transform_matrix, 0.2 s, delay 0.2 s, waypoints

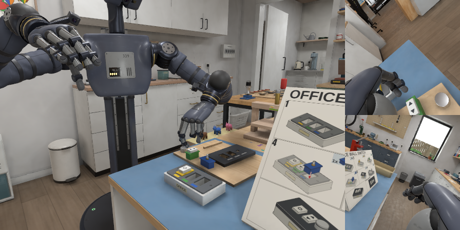R 638 -118 301, 28 43 -86, 86 28 42, 96, tips 15 -12 123, 21 106 124, 4 106 125, -13 107 122, -28 104 102. L 486 181 69, 1 -2 -100, -30 95 -2, 41, tips 15 -19 125, 24 -75 126, 6 -75 126, -10 -40 66, -21 -38 59. Base. Camera 1099 -92 315, -92 31 -23, 32 95 -2
right matrix: -0.425 0.860 0.282 0.638 0.859 0.285 0.425 -0.118 0.285 0.423 -0.860 0.301; gripper: 0.096; thumb: 0.015 -0.012 0.123; index: 0.021 0.106 0.124; middle: 0.004 0.106 0.125; ring: -0.013 0.107 0.122; little: -0.028 0.104 0.102
left matrix: -0.955 -0.297 0.007 0.486 -0.297 0.955 -0.018 0.181 -0.002 -0.020 -1.000 0.069; gripper: 0.041; thumb: 0.015 -0.019 0.125; index: 0.024 -0.075 0.126; middle: 0.006 -0.075 0.126; ring: -0.010 -0.040 0.066; little: -0.021 -0.038 0.059
base: 0.000 0.000 0.000

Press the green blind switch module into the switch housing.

right matrix: -0.425 0.860 0.283 0.638 0.859 0.285 0.425 -0.118 0.285 0.424 -0.860 0.301
left matrix: -0.956 -0.292 0.010 0.486 -0.292 0.956 -0.018 0.181 -0.004 -0.020 -1.000 0.060; little: -0.021 -0.039 0.059
